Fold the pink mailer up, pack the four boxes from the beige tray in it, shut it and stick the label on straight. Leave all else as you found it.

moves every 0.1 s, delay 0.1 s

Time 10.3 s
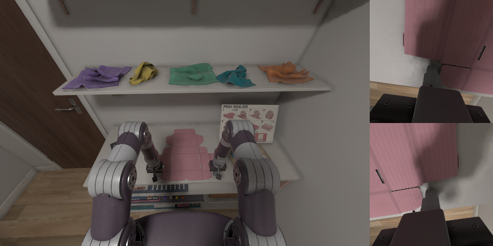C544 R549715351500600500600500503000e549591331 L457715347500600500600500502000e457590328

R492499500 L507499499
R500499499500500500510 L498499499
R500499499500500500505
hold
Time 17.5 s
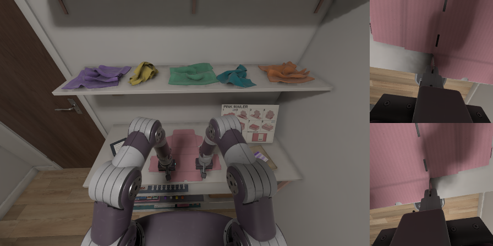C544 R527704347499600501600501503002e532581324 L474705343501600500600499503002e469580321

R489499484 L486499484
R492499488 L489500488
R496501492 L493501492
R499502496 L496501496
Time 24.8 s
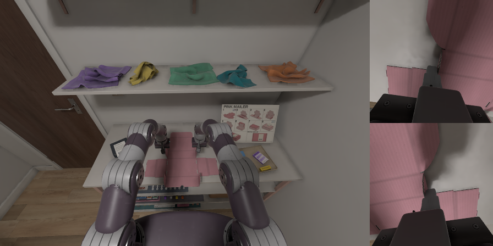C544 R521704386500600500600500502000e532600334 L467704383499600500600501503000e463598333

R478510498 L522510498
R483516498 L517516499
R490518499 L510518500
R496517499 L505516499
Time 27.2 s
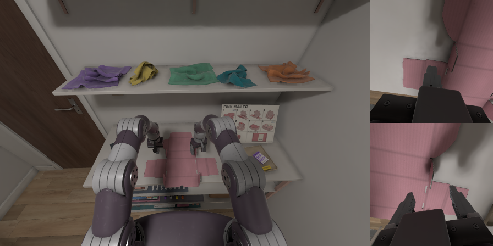C544 R521694378500600500585500552086e532587330 L452696376500600497600500502000e453588330

R482502480499462500500 L461503473496500500500
R480506481499462500500 L462509472
R479510482500461500500 L466514471499500501500
R478514483500462500500 L472519474
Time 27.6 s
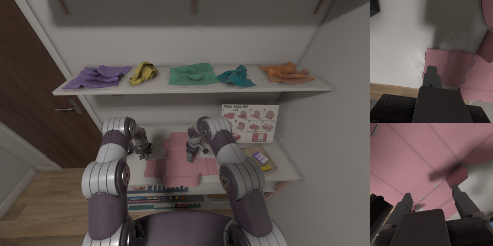C544 R512697370501600500541500591086e526586327 L435700364501600494600499502000e442586327

R478518484500464501500 L478523479
R484525488500472501500 L487523486
R490529492500482500500 L495520494
R496526496500492500500 L499517497
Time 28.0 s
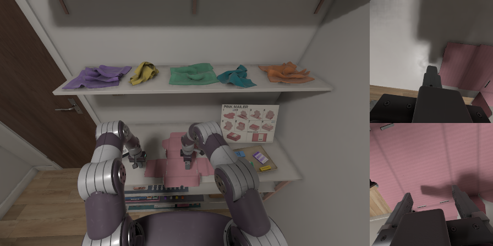C544 R505706365501600500502500600086e522591327 L429709358500600493600500502000e438590328

R500519499 L500513499
R501513499 L501509499
R501509499 L501506498500500500500
L501502499
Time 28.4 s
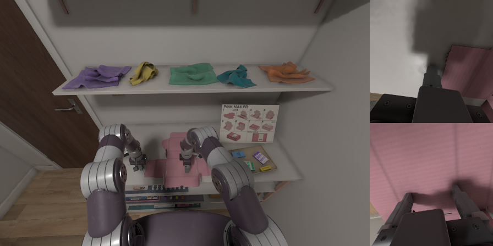C544 R504714364501600500498500600086e520598328 L429715358500600493600500502000e437596329

hold
R501503499499500500500
hold
hold
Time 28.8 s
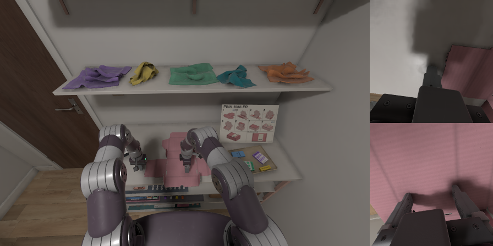C544 R504714365500600500498500600086e520599329 L429715358500600493600500502000e437597330

R501505499 L501501499
R501506499 L502500499
L507499498
R501507499 L512499497
L511499498
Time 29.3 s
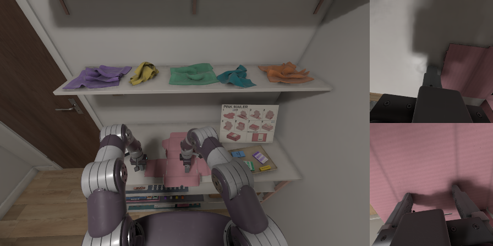C544 R504714366500600501498500600086e520599330 L431715358500600493600500502000e439596330

L509499500
hold
hold
L502494500
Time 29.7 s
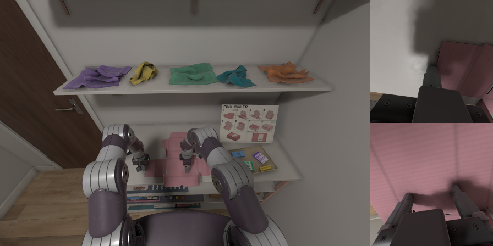C544 R504714366500600501498499600086e520599330 L433715358500600493600500502000e440596330

L503489500500500499500
L505486500500500496500
L507484500500500492500
L508483500500500487500
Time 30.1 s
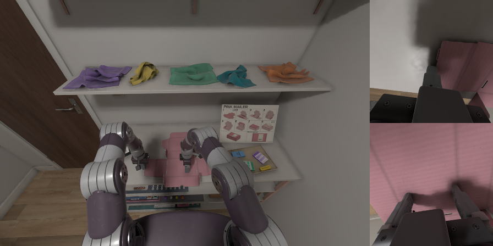C544 R504714366500600500498500600086e520599330 L434709358506600493600495503000e439591329

L510483500500500483500
L511485499500500481500
L512489499500501481500
L514501499500501481500
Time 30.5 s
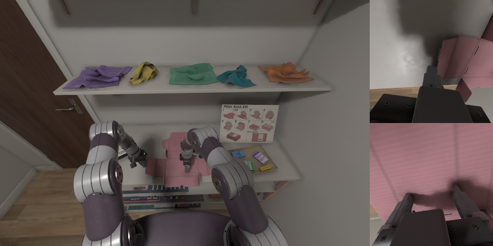C544 R504714366500600501498499600086e520599329 L438703358531595494595469502000e432590327

L515514500500500482500
L518521499500500488500
L518519500
L517508500
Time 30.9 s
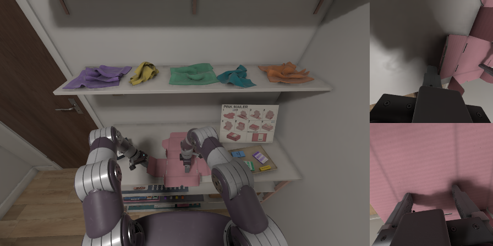C544 R504714366500600501498499600086e520599330 L444709359547588495588453502000e429599328

L518500499
L519493500
L520486501
L521482502
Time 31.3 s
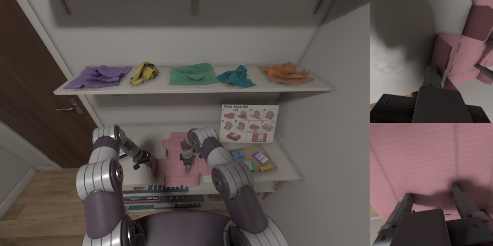C544 R504714366500600501498499600086e520599329 L450705359546588495589454502000e434594328

L518482504
L511489503
L505496502
L502499501
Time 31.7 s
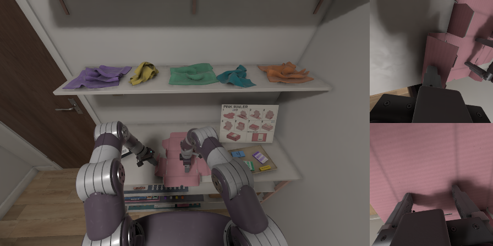C544 R504714366500600501498499600086e520599330 L455700360546588494589454502000e437591328

hold
L503499501
L510495501500500502500
R501508498 L519490502500500504500
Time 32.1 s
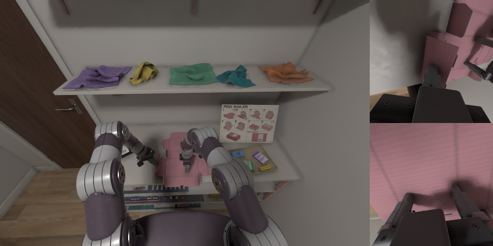C544 R504714366500600501498499600086e520599330 L456700360546588494589454502000e437590328

L524490502500500506500
L524493501500500508500
L522496501500500509500
L518498500500500509500
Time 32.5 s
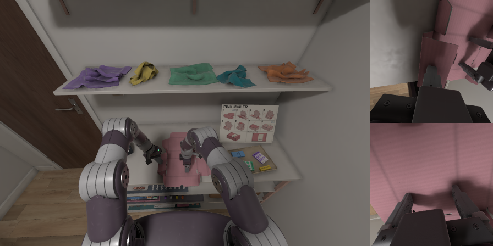C544 R504714366500600501498499600086e519599330 L466696360535593494594465502000e449584327

L500495497500500509500
L481489494499500509500
L471481495499500510500
L472474498500500513500
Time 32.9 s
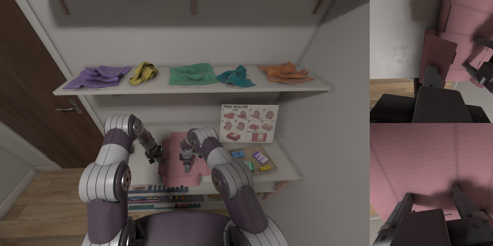C544 R504714366500600501498499600086e520599329 L460691358521598494598479503000e450577324

L482467500500500516500
L493466500499500517500
L498478500499500511500
L500492501
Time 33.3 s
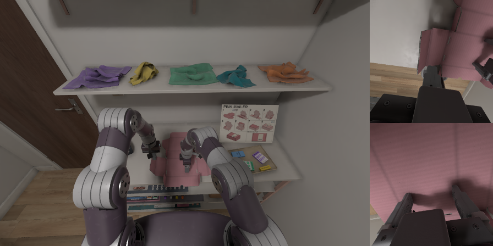C544 R504714366500600501498499600086e519599330 L455679358501600494600499503000e454567319

hold
L499500500499500501500
hold
hold
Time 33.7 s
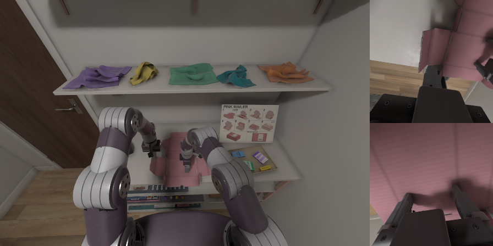C544 R504714366500600501498499600086e519599329 L455679358500600493600500503000e455567319

R502500498 L512501503502512499540
R503492498 L523503505503525499540
R505482497 L530504505504532500540
R508474496 L533505504504535499540
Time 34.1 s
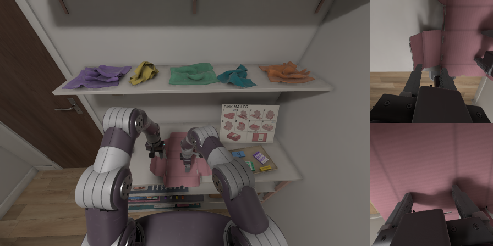C544 R505712364500600500498500600086e520598328 L462680359499600496598500478055e458568318

R515470494 L533509503503536499532
R520469493 L532514502502537499500
R523472489 L532518502501537499500
R523477482 L531521501500537500500
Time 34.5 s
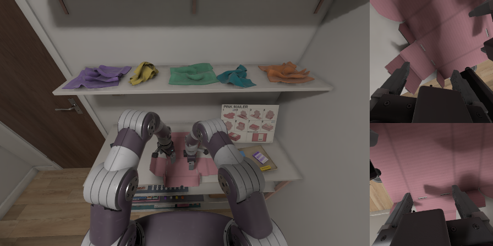C544 R511699362500600500498500600086e524586326 L476685361499600500571500430090e467571320

R520487474 L530521501500537500500
R515495469 L529522500501536499500
R511499471 L527528500501533499500
R509501475 L523535500501528499500
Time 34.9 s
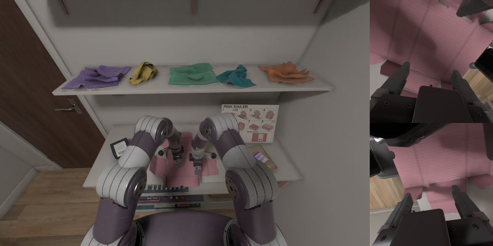C544 R520694350500600500498500600086e529575320 L490697362499600500517500401090e477583323

R507501481 L513536500500516499500
R505501485 L504533500500505500500
R503501487 L500526500
R502500490 L499519499501500499500
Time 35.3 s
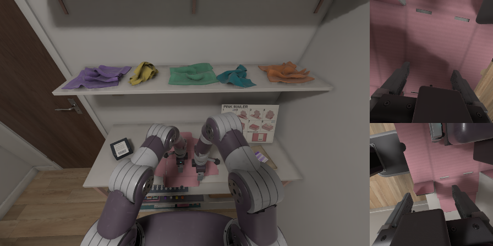C544 R522695343500600500498500600086e530573318 L494711362499600499502499400090e481595326

R502500492 L499513499
R502500494 L499509499
hold
hold
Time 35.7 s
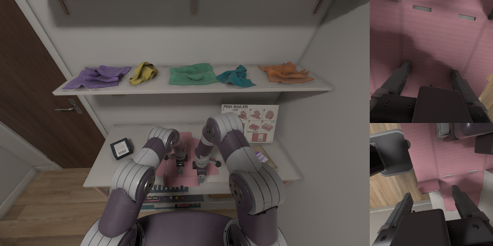C544 R523695341500600500498500600086e530573318 L494715363500600500502500400090e481598328

R500499500
R500499499
R500501499 L500505499
R501509498 L500508499
R502518496 L500511499
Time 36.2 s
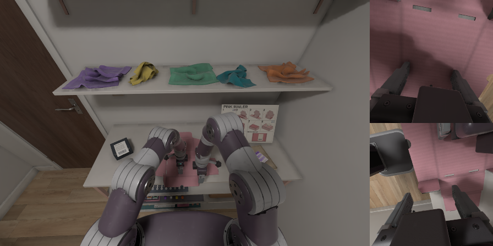C544 R523696341501600500498500600086e530574319 L494715363500600500502500400090e481599328

R502523498501500501500e497518513 Le501509500
R501524500e499509508 Le502507504
R501519502
R500512503
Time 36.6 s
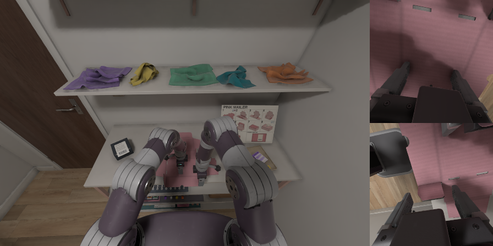C544 R524707340500600500498500600086e530583324 L494716363500600500502500400090e481599329

R500505505
R500501506
R500499506
R500499505
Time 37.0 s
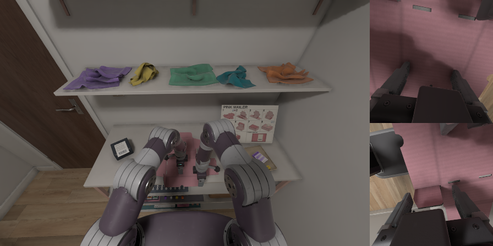C544 R524709342500600501498499600086e530585325 L494716363500600500502500400090e481599329

R500500503
hold
hold
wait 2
R501500502
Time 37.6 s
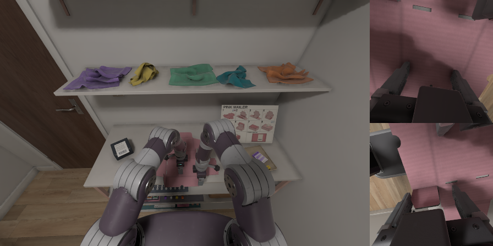C544 R524709343500600500498500600086e530585325 L494716363500600500502500400090e481599329

R501501503
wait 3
L500512499
L500513499
hold
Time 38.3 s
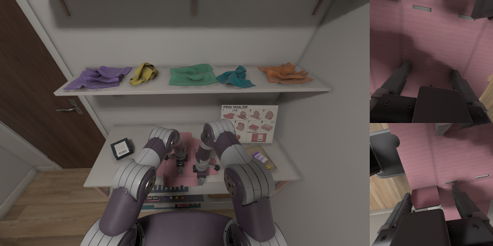C544 R524709344500600500498500600086e530585325 L494716363500600500502500400090e481599330

hold
R500498504
R500496506
R500494508
R499493509
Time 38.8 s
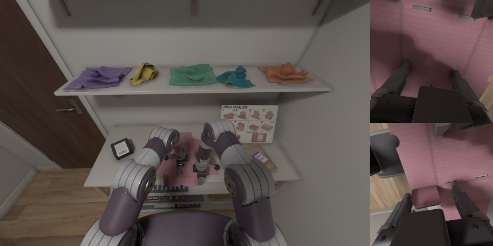C544 R524708344500600500498500600087e530584325 L494716364500600500502500400090e481599330

R499492511
R499493512
R500501501500500500500 L500501502500500500500
L500501501
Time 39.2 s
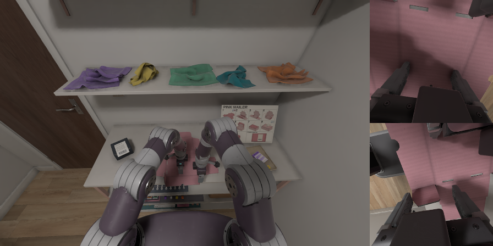C544 R524705346500600499498501600087e530583325 L494715364500600499502499400090e481599329

hold
hold
hold
R503501498500497500500 L500503498
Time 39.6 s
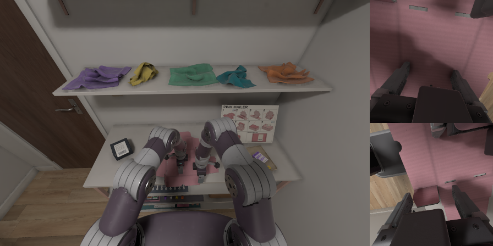C544 R524706345500600499498501600086e530583323 L494715363500600499502499400090e481599328

R505503498501495500500 L500505499
R503504499501496500500 L500507499
R501503501 L500508498
R500502503 L499509498
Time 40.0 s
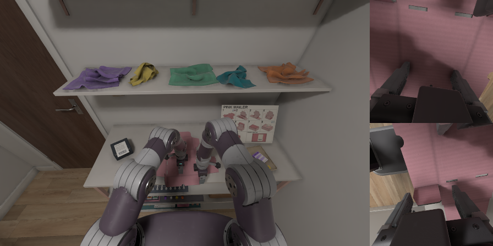C544 R525707345500600500493500600086e531584324 L494716364500600499502499400090e481599329

R500501503
R500500502
hold
hold
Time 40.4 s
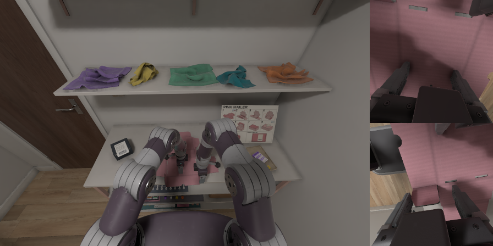C544 R525708346500600500492500600086e531584325 L494716364500600500502500400090e481599329

L500510498
R500500502 L500511498
R500500503
R500499503
R500499504
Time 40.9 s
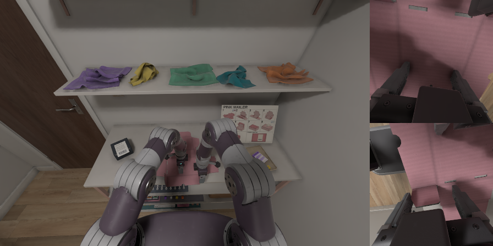C544 R525708347500600500492500600087e531584326 L494716364500600500502500400090e481600330

hold
R500499504
R499499505
hold
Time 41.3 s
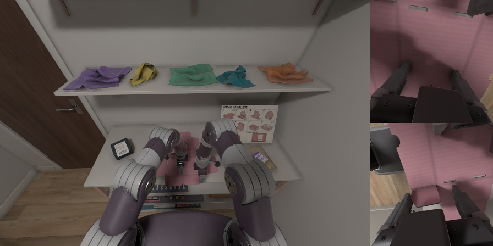C544 R525707347500600499492501600087e531584326 L494716364500600500502500400090e481600330

R500500504
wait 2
R500498504
R500496505 L500512498
R499496506
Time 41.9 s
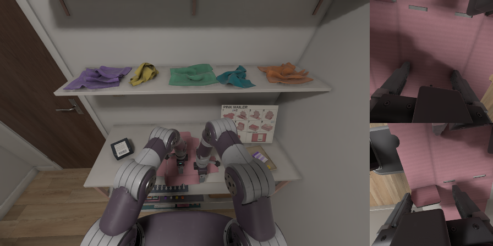C544 R525707347500600499492501600087e531584326 L494716364500600500502500400090e481600330

R499496507
R499495509
R500495510
R500495511
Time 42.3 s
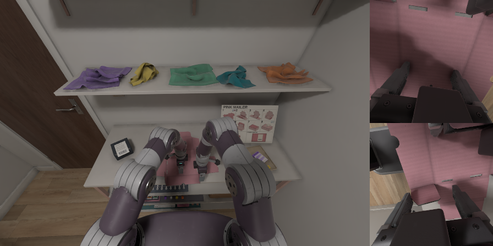C544 R525705349500600499492501600087e532583326 L494716365500600500502500400090e481600330

R499495511
R499497509
hold
R500501506
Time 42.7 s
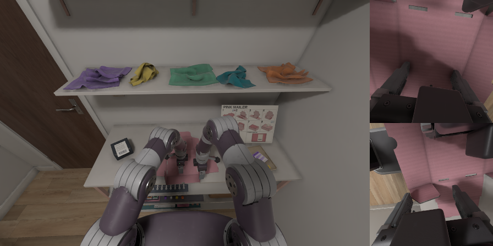C544 R525703350500600498493502600087e532582326 L494716365500600500502500400090e481600330

hold
hold
R499499509
R499497512
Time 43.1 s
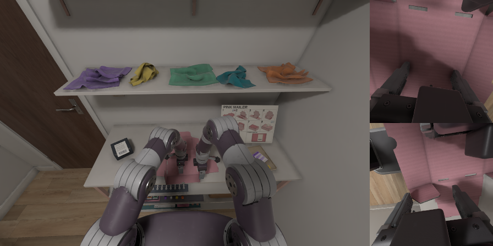C544 R525702351500600498493502600087e532582326 L494716365500600500502500400090e481600330

R499497513
R499498514
R500498515
R500499516
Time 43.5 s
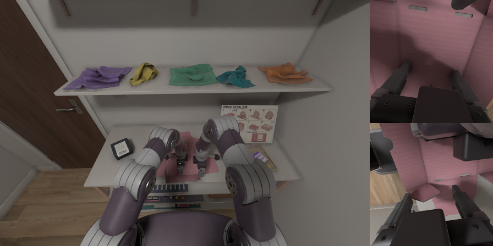C544 R524700354500600498492502600087e532581326 L494716365500600500502500400090e481600330

R499500516
R499501517
R499503516
R499504516
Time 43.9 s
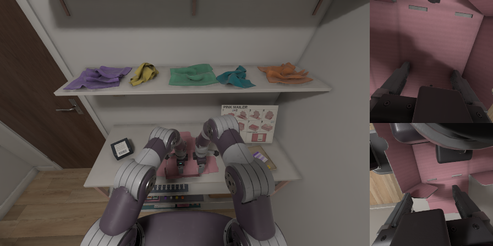C544 R524699359500600498492502600087e533582327 L494716365500600500502500400090e481600330

R499506515
R499507514
R499508513 L499510498
R500508510 L499507498
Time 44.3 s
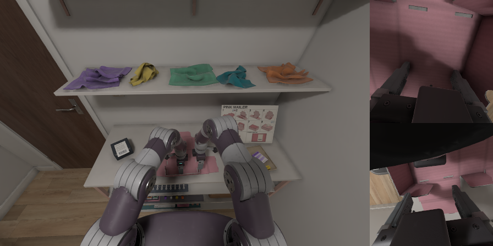C544 R523699366500600498492502600086e533585329 L494716365500600500502500400090e481600330

R500508507 L499505498
R500507504 L499503498
R500506501
hold
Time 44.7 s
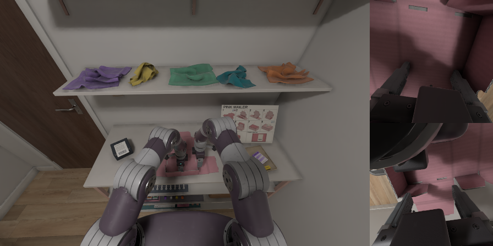C544 R523700368500600498493502600086e532587329 L494715364500600500503500400090e481599329

hold
L500491497500499500460
L501477494500498500460
L503462492500497500460
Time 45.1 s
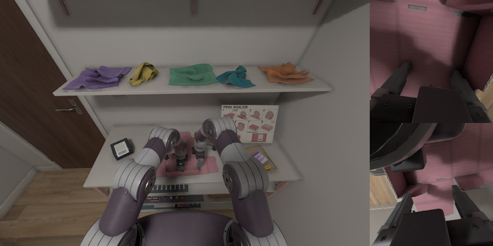C544 R523700368500600498492502600086e533586329 L494713363500600499504499400076e481595327

L503456485500496500481
L503462470
L503476459
L503505465
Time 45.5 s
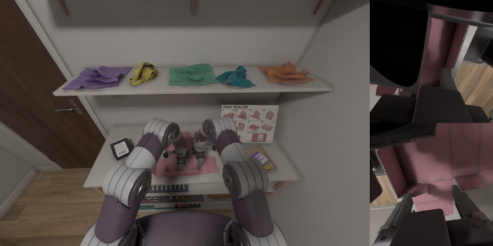C544 R523700368500600499492501600086e533586329 L496698356500600501507500400042e481581321

L502531478
L501538490
R500506499 L500533496
L500524499
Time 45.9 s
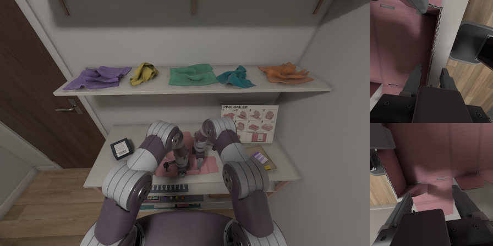C544 R523700368500600499492501600086e532587329 L496707345500600500507500400042e485585320

L499516499
L499508499
hold
L500500500
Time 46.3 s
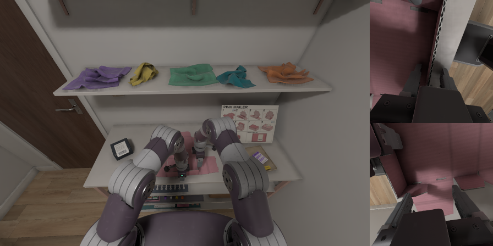C544 R523700368500600498492502600086e532587329 L496715345500600500507500400042e486592322

hold
L500500499500500500460
L500499499500500500460
L500499499500500500476
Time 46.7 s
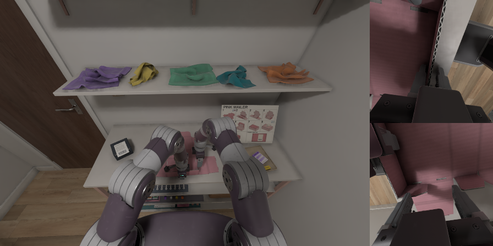C544 R523700368500600498492502600086e532587329 L496715345500600500508500400008e486592323

hold
hold
hold
L500500498
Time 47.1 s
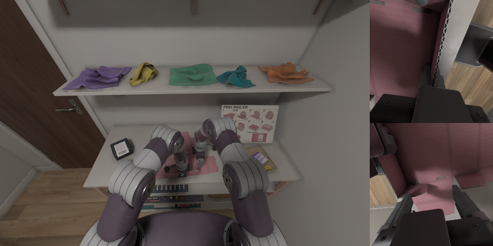C544 R523700368500600498492502600086e533587329 L496715345500600499510499400007e486592322

R501504499 L500501498
R501499499 L500503498
R501493499 L500504498
R500484503 L500506498
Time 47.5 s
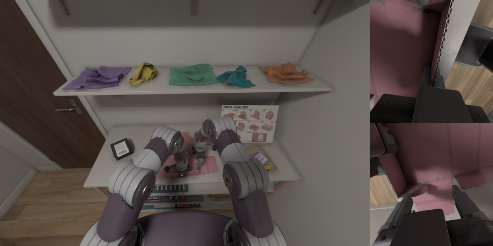C544 R523700368500600499493501600086e533586329 L497715346500600500509500400007e486592323

R499480510 L500508498
R498485523 L500510498
R497494536 L500511498
R497501542 L499512498
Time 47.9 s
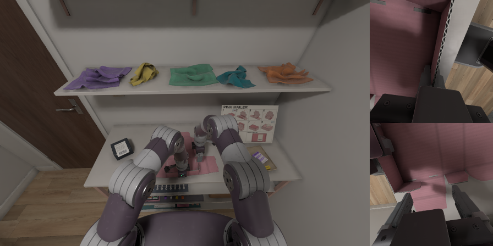C544 R522693378500600500492500600086e533586331 L497715347500600501509501400007e486592324

R497507540
R498519528
R498530513
R499529505
